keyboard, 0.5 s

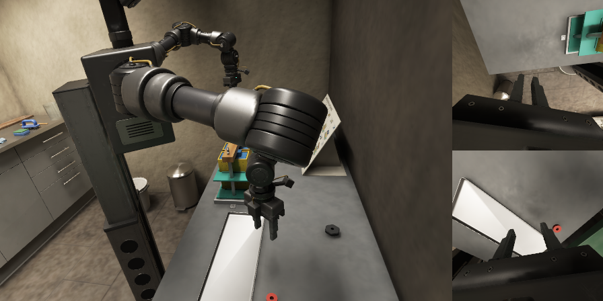R 44 550 570, 0 100 0, 62 0 -79, 52. L -3 369 1386, 0 100 0, -54 0 -84, 16. Base. Camera 1486, -6 44 90, 99 13 0

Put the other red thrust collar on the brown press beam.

R> a5 f60 s98 q5
